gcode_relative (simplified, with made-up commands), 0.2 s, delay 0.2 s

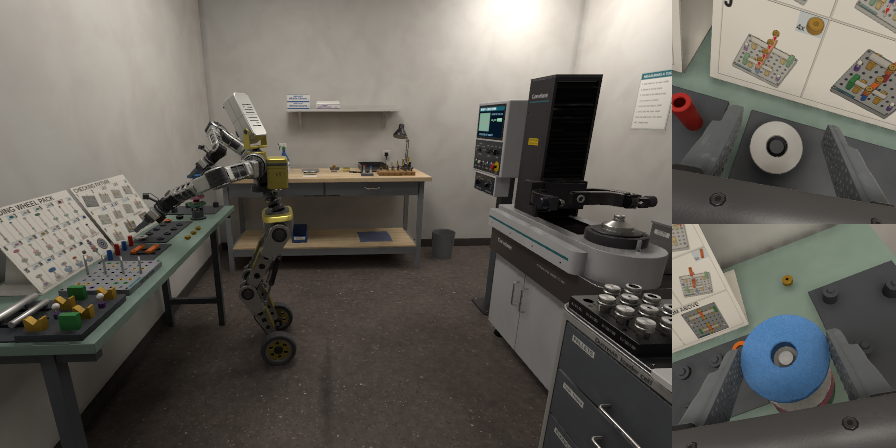R 383 -44 219, 73 -22 -65, -29 -96 0, 69. L 565 330 37, 77 -3 -64, -5 -100 0, 67. Base. Camera -49 2057 501, -16 -95 -27, -99 17 0

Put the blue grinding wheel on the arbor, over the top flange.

T1 G91 G1 X-0.1 Y-0.1 Z-18.7 A0.5 B0.0 C0.0 S59.0
T2 G91 G1 X-0.2 Y-0.1 Z-10.0 A0.0 B0.1 C0.5 S66.6
